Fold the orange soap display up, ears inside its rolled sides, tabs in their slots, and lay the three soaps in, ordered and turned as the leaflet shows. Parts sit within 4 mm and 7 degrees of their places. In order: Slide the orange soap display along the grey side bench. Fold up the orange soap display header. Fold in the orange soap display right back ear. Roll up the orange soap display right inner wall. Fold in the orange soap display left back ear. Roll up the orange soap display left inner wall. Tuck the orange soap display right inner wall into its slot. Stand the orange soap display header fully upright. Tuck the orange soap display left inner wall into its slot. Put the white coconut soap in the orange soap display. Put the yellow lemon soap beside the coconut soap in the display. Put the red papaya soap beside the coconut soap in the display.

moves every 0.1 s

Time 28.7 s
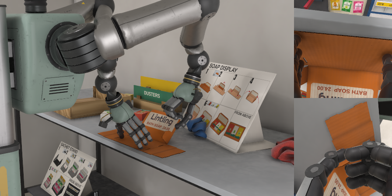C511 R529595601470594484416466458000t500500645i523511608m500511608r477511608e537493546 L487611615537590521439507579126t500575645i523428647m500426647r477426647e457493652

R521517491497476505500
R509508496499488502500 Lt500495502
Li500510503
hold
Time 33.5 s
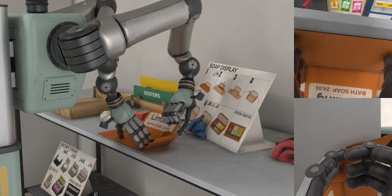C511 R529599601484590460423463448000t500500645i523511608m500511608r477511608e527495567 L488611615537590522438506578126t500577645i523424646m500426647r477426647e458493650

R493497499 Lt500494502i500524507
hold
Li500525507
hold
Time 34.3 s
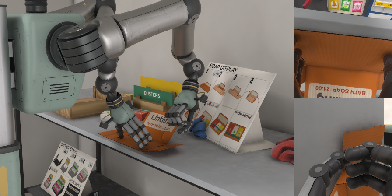C511 R532601601479591463424461448000t500512638i523511608m500511608r477511608e528496567 L487611615537590523438506578126t500576645i523424646m500426647r477426647e458493650

R511526492510501508500t500493504 Li500528508
R509528491511500508500t500488507
R506521493509500506500t500487508 Li500529508
R502510497504500503500
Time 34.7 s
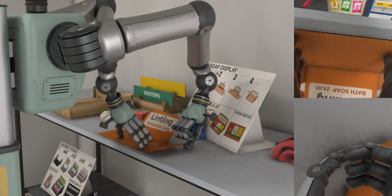C511 R535611598470592475427461443000t500505643i523511608m500511608r477511608e537503555 L488611615537590522438506578126t500577645i523424646m500426647r477426647e458493651

R496501498e505507493 Li500529507
R490499494500500500500e507507488 Lt500492503i500529507
R486500490e507502485
R485500489 Li500530507
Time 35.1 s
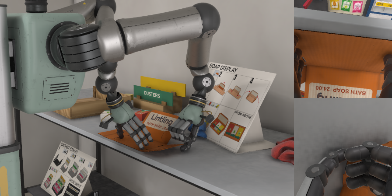C511 R531612594469592476428461443000t500501645i523511608m500511608r477511608e539505550 L488611615537590522438506578126t500577644i523425646m500426647r477426647e458493651

R486495494501500498500 Lt500491503
R489489502504500495500 Li500530507
R491482508505500494500
R491477511 Lt500490504i500531507
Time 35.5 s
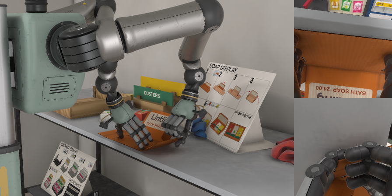C511 R527606595475595481426469441000t500500645i523511608m500511608r477511608e541502545 L488611615537590522438506578126t500577644i523425646m500426647r477426647e458493651

R490476514
R488478516500500500500
R486479519e490485514 Lt500489504
R484483521e488486518 Li500532506
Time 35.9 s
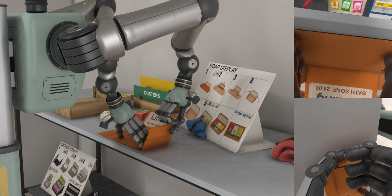C511 R522597601476595481426469441000t500500645i523511608m500511608r477511608e538496548 L488611615537590522438506578126t500577644i523425646m500426647r477426647e458493651

R482488523 Lt500489505
R481493524 Lt500488505
R485496519 Li500533507
R493498510
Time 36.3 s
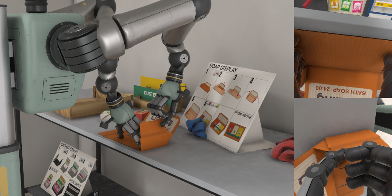C511 R514594611476595481426469441000t500500645i523511608m500511608r477511608e533494556 L488611615537590522437506578126t500577645i523425646m500426647r477426647e458493650

Rt500500499
Lt500488504i500534507
Li500534508
hold
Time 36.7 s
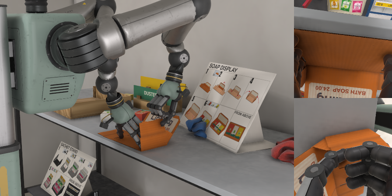C511 R515594611475595481426469441000t500500644i523511608m500511608r477511608e533494556 L488611615537590523437506578126t500577645i523425646m500426647r477426647e458493650

R503502497 Li500535508
R513504486 Lt500487504
R523507480t500500501
R530510484 Li500536508
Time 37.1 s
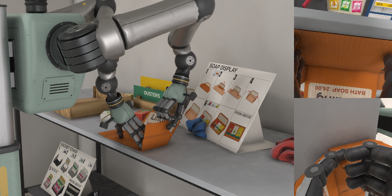C511 R520595606475595481426469441000t500500644i523511608m500511608r477511608e536494551 L487611615537590523437506577126t500576644i523424646m500426647r477426647e458493650

R529504490500503499500 Lt500487505
R522486493502510496500 Li500537508
R511471495503518493500 L495509501499496501500
R495467497504524492500e504484467 L493491500498497503500i500537508e493490504
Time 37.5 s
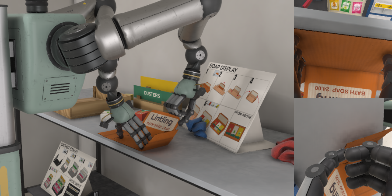C511 R530589602479597489413476456000t500500645i523511608m500511608r477511608e538492542 L487610614535591521436507577126t500573646i523431649m500426647r477426647e458493651

R480473502504528493500 L491473500497500504500e482476512
R470484507503530494500 L493461505497504504500t500501500i500515502e470469521
R465494509503532495500 L495461512496509506500t500508497i500481497
R461500510503532495500 L500475523495519508500t500510496i500474495
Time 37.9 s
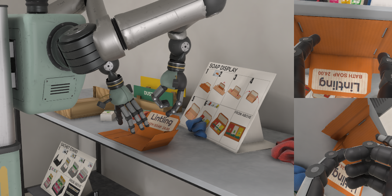C511 R517583605486599503401486499000t500500645i523511608m500511608r477511608e540491533 L485596618529595513445506583126t500570647i523449653m500426647r477426647e445482660

R460502512503531495500 L504488533494528509500i500473494
R460503513504531496500 L506494541493531509500i500483494
R458503513504533496500e494500524 L508494546493533509500i500490496e457507533
R458502512503533496500e489495534 L508494546494533508500i500495498e473503517
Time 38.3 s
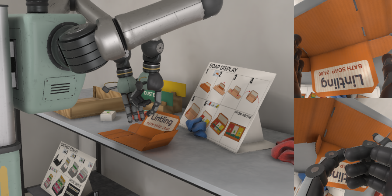C511 R500584611497599512411492544000t500500645i523511608m500511608r477511608e539492540 L488593637517598492488510599126t500575645i523428647m500426647r477426647e424484679

R458501511504533495500 L509493546494533508500e488504509
R459502511504532495500e477492546 L509494546495533509500e503510504
R464502510503528496500e471484543 L509495547495533510500e517513498
R480501506502517498500e479487525 L509496547495533510500e529514491
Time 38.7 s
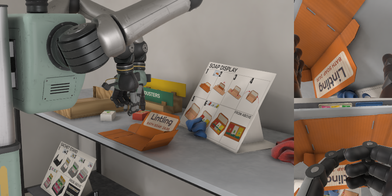C511 R484585616510598515436494577000t500500645i523511608m500511608r477511608e528486559 L491590657496598479534521592126t500576645i523426646m500426647r477426647e423487681

R495500501e494496506 L508495539495528508500e533512487
L506497518498516504500e522508490
L502499503500506501500
hold
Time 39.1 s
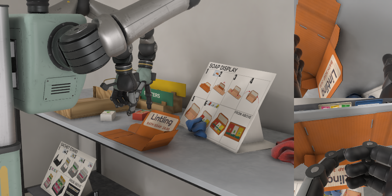C511 R484585616510598516438493578000t500500645i523511608m500511608r477511608e527485560 L493589665486596477551527582126t500576645i523426646m500426647r477426647e431490678

L498499499501500500500
hold
hold
R500500498 L500500498
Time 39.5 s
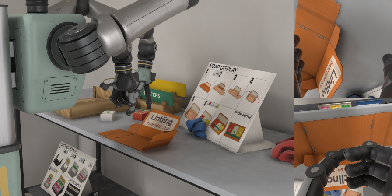C511 R484585616510598516438494578000t500500645i523511608m500511608r477511608e527485560 L493589665486597478551526582126t500576645i523426646m500426647r477426647e431490677

hold
L499500498
hold
R500500499
hold
Rt500494503i500501506m500501506r500502506
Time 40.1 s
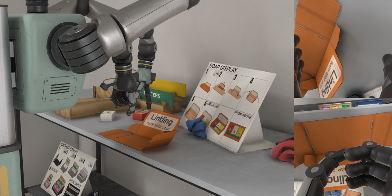C511 R484585616510598516438494578000t500500645i523511608m500511608r477511608e527485560 L493589665486597478551526582126t500576645i523426646m500426647r477426647e431490678

Rt500473507i500513525m500513525r500513525
Rt500447506i500539538m500539538r500539538
Rt500434499i500556532m500557532r500556532
Rt500445495i500551515m500551515r500551515
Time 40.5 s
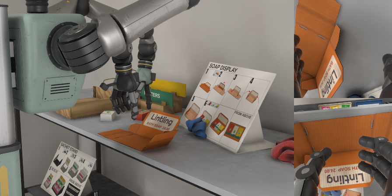C511 R484585616510598516438494578042t500472653i523532640m500532640r477532640e527485560 L493589665486597478551526582126t500576645i523426646m500426647r477426647e431490678

Rt500463491
Rt500481494i500512498m500512498r500512498
Rr500504499
hold
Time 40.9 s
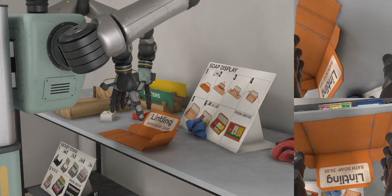C511 R484585616510598516438494578126t500425646i523573647m500574647r477573647e527485560 L493589665486597478551526582126t500576645i523426646m500426647r477426647e431490678

Rt500499499 Lt500492504i500505503m500505502r500505502
Lt500459511i500518507m500523508r500523508
Lt500425506i500542510m500547510r500547510
Lt500401488i500552508m500560506r500560506
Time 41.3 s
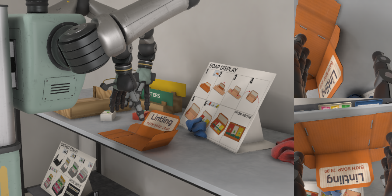C511 R484585616510598516438494578126t500425645i523574647m500574646r477574647e527485560 L493589665486597478551526582087t500549654i523441653m500444653r477444653e431490678

Lt500415478i500549503m500543503r500543503
Li500531500
Lt500470482m500511499r500506500
Lt500484490i500508497m500511498r500505498
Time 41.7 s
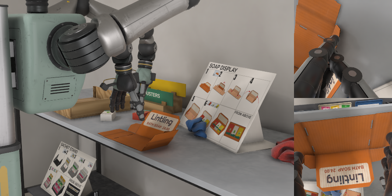C511 R484585616510598516438494578126t500425645i523574647m500574646r477574647e527485560 L493589665486597478551526582000t500482645i523485657m500472658r477485656e431490678

Lt500497497i500509489m500524488r500510490
Lt500509500i500505471m500522470r500508471
Lt500519501i500498458m500518456r500501458
Lt500516500i500492466m500513458r500493465
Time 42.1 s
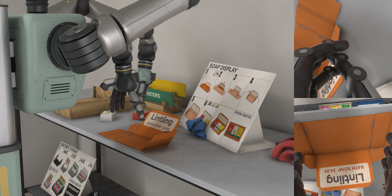C511 R484585616510598516438494578126t500424645i523574647m500574646r477574647e527485560 L493589665486597478551526582000t500483643i523499639m500473649r477499639e431490678

Lt500516502m500517465
Lt500508500m500502486
Lt500506500i500496497m500499495r500497497
L500500499t500503500i500498496m500499498r500498497
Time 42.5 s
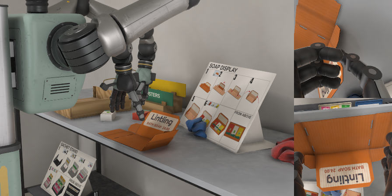C511 R484585616510598516438494578126t500424645i523574647m500574646r477574647e527485560 L493589665486597478551526582000t500499643i523490611m500488610r477490611e431490678

R499514499503501496500 L500511499t500501500r500499497
R500534499508501490500 L500527499500499500500t500501501
R500546500510500487500 L499537500m500501500
R500548500511500486500e478527543 L499539501t500500501e508533506
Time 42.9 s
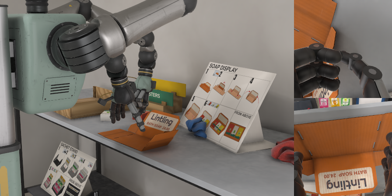C511 R484595616519596523438494578126t500424645i523574647m500574646r477574647e523492570 L493597665486596478550526582000t500501644i523489608m500488609r477489608e433496679

R500537500508501490500 L496531496
R500524500 L490521489501499500500m500501499
R501517499 L487509483501497500500t500499500
R502514499 L485499481500496500500
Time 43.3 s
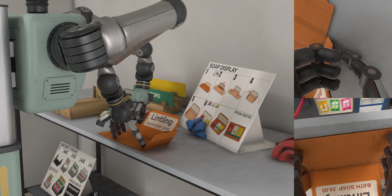C511 R485611617530591530438494578126t500424645i523574647m500574646r477574647e518500579 L490610661486597478548526584000t500501645i523489608m500489608r477489608e432504682

R502510500 L485491481499491500500
L487487482499485500500
Ri500498501 L493486481498482501500
Rt500502501i500497501 L499487478498481501500
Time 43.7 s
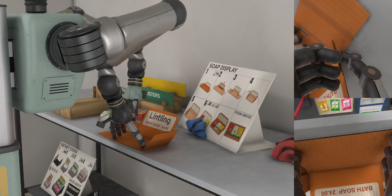C511 R485611617530590530438494578126t500423644i523577646m500574647r477574647e519501579 L484606654491596475534527590000t500501645i523489608m500489608r477489608e424504687

Ri500496502 L506491477498481501500
Rt500503502 L512495478498481500500
Rt500504502i500495502 L518501481498481500500t500499500
L521506485498481500500t500498500e508509498
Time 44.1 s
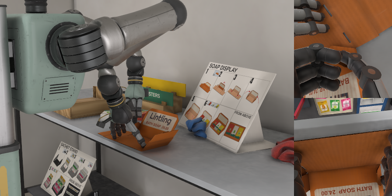C511 R485611617530591530438494578126t500423644i523576646m500574647r477574647e519501579 L489603644499595470503530595000t500501645i523489608m500489608r477489608e423508688

Rt500504502 L515505491499487500500e507507498
Rt500505502i500494502 L506501496e502503500
L495491500500502499500t500499499
Ri500493503 L485479503501507500500t500501500
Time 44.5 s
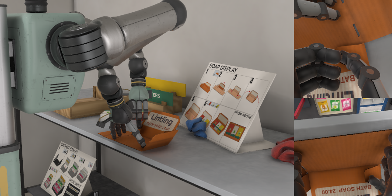C511 R485611617530591530438494578126t500423644i523576645m500574647r477574647e518501579 L493604642502595469492531595000t500499645i523489608m500489608r477489608e424508688

Rt500506502 L481472509502515500500
Ri500492504 L480472515503522500500
Rt500506503i500491504 L483478522502527500500
L486486527501530501500e502478492
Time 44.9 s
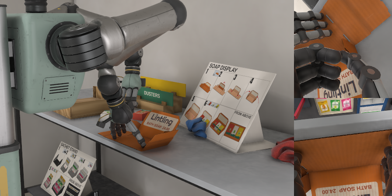C511 R485611617530591530438494578126t500423644i523577646m500574647r477574647e519501579 L484593647496596473517528595000t500500645i523489608m500489608r477489608e419499687

Rt500507503i500490504 L489498528498530503500e511485490
L492510528495530504500e521494488
Ri500490504 L494518528494531505500
Rt500508503i500489504 L494520528494530505500
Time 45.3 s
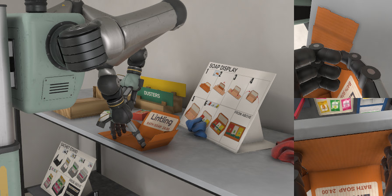C511 R485611617530591530438494578126t500423644i523576646m500574647r477574647e519501579 L479595661478594474560535572000t500500645i523489608m500489608r477489608e426495683

L496514520496522504500
Ri500488504
L499500500
Rt500509503i500487504
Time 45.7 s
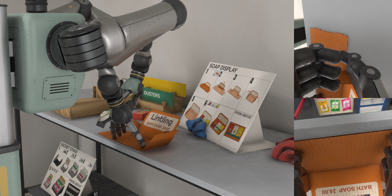C511 R485611617530591530438494578126t500423644i523576646m500574647r477574647e518501579 L478599667469592475571539558000t500500645i523489608m500489608r477489608e433496679

Ri500486504
L500509499
Rt500510504 L499521499500501500500
Ri500485505 L498526499
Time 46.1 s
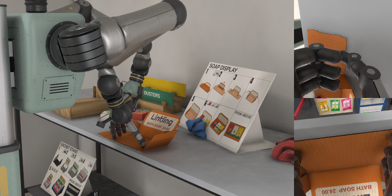C511 R485611617530591530438494578126t500423644i523577645m500574647r477574647e518501579 L477603666469592476571539558000t500500645i523489608m500489608r477489608e433499680

Rt500511505 L499524498
Ri500484506 L499519499
Ri500483506 L500513499
Rt500512504 L500508499
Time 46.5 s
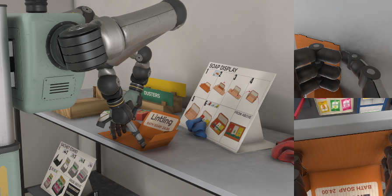C511 R485611617530591530438494578126t500423645i523576645m500574647r477574647e519501579 L477612666469592475572539558000t500500645i523489608m500489608r477489608e435504680

hold
Rt500512504i500482506
hold
Rt500513505i500481507 Lt500502501
R501511499501501500500i500480507 L498501497t500503501
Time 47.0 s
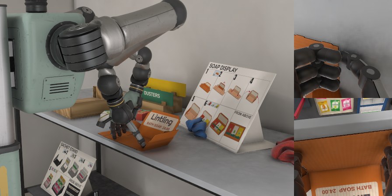C511 R485611617530591530438494578126t500423644i523576646m500574647r477574647e519501579 L477613666470592476572539558000t500498644i523489608m500489608r477489608e435505680

R501515499501503500500 L495500495
R501516499i500479506 L494500494t500503502
R501516499500503501500t500513505 L493501494t500502501
Rt500514505i500478506 L493502494
